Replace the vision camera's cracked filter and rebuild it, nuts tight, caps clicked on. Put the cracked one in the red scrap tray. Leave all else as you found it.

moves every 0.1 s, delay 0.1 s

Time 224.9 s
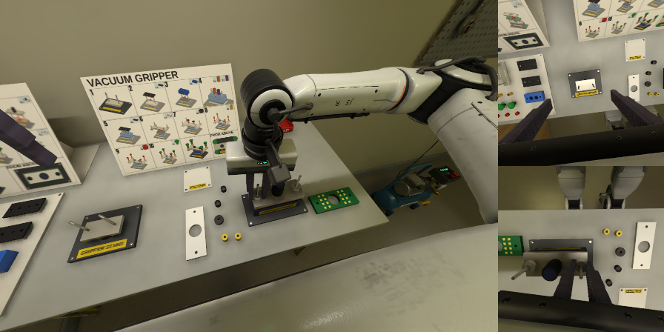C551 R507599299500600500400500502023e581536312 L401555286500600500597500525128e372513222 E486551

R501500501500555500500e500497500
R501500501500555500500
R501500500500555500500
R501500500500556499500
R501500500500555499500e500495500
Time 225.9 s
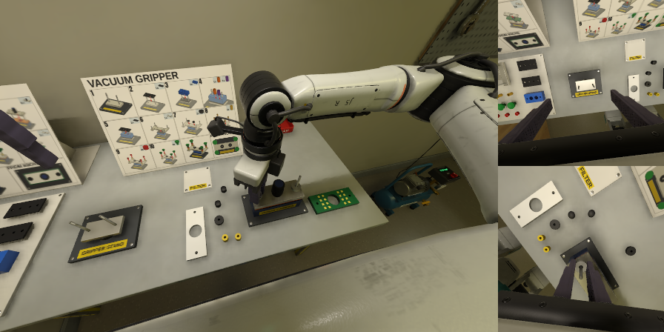C551 R507599299500600500553500585023e581534312 L401555286500600500597500525128e372513222 E486551

R501500500500555499500e500496500
R501500500500555499500
R501500500500555499500
R501500500500555499500
R501500500500555499500
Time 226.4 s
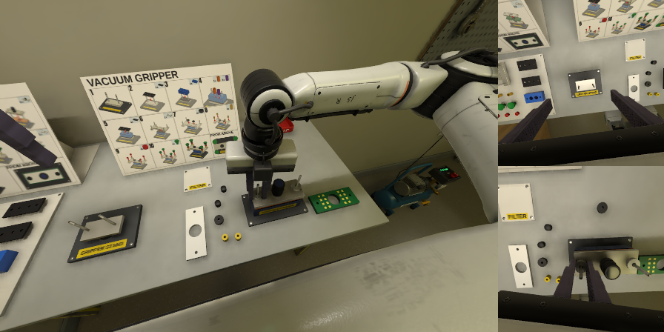C551 R507599299500600500600500495023e581533312 L401555286500600500597500525128e372513222 E486551

R500500500500555499500
R500500500500551499514e498494500
R500500500500532499512
hold
hold
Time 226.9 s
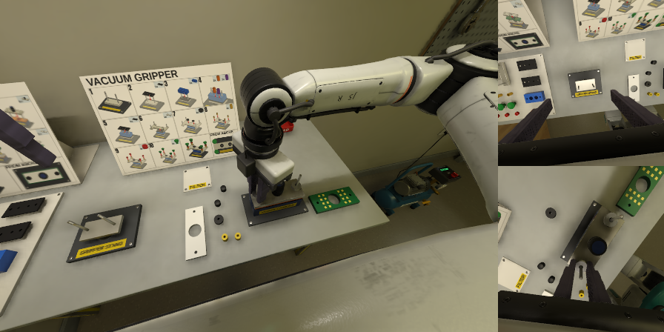C551 R507598299500600500558500418023e581531312 L401554286500600500597500525128e372513222 E486551

R500500500500500500500
hold
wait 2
R500500500500476500500
R500500500500453500500
R500500500500446500500
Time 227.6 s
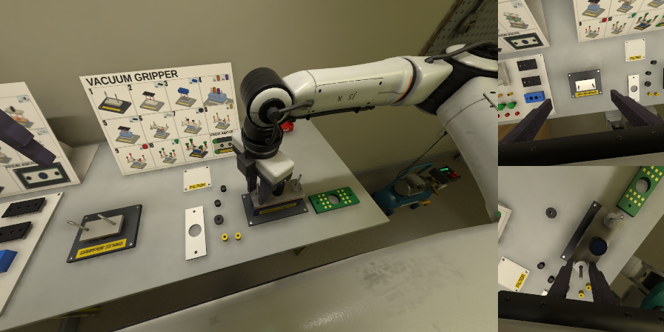C551 R507598299500600500568500427035e581531312 L401554286500600500597500525128e372513222 E486551

R500500500500445500500
R500500500500445500500
R500500500500445500500e500499500
R500500500500445500500
R500500500500445500500
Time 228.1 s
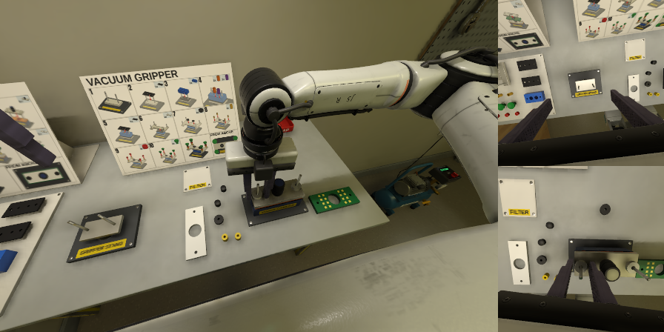C551 R507598299500600500599500512035e581532312 L401554286500600500597500525128e372513222 E486551

R500500500500445500500
R500500500500445500500
R500501500499445500500
R500500500499445500500
R500500500500445500500e500498500
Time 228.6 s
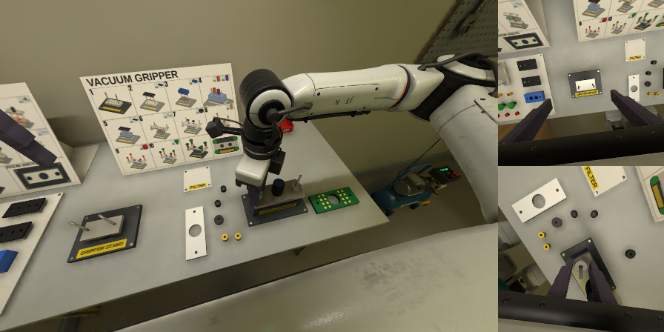C551 R507599299500600500538500593035e580534312 L401555286500600500597500525128e372513222 E486551

R500500500500445500500
R500500500500445500500
R500500500500445500500
R500500500500445500500
R500500500500445500500
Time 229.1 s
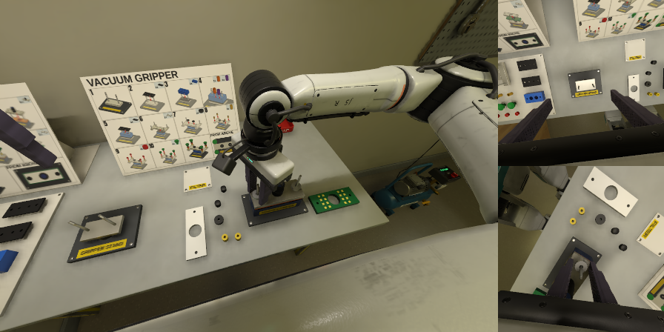C551 R507599299500600500430500571035e580535312 L401555286500600500597500525128e372513222 E486551

R500500500499445500500
R500500500499445500500e501500500
R500500500500445500500
R500500500500445500500
R500500500500445500500
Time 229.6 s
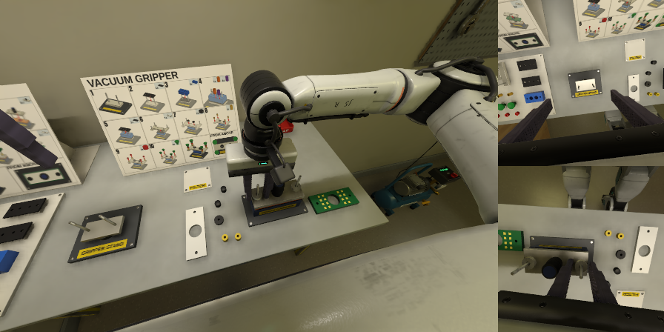C551 R507599300500600500401500484035e581536312 L401555286500600500597500525128e372513222 E486551

R500500500500445500500
R500500500500445500500
R500500500500449500465e500498501
R500500500500469500500
R500500500500490500500
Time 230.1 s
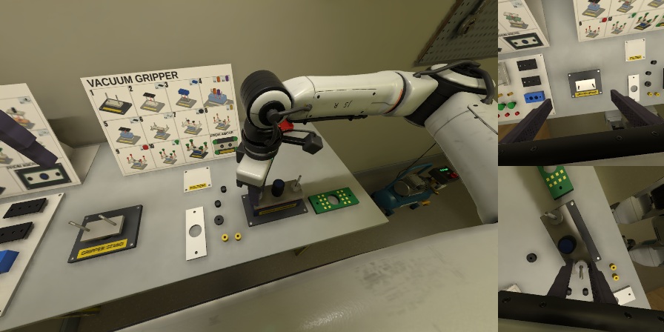C551 R507599299500600500473500404035e581537312 L401555286500600500597500525128e372513222 E486551

hold
hold
hold
R500500500500504500500
R500500500500523500500
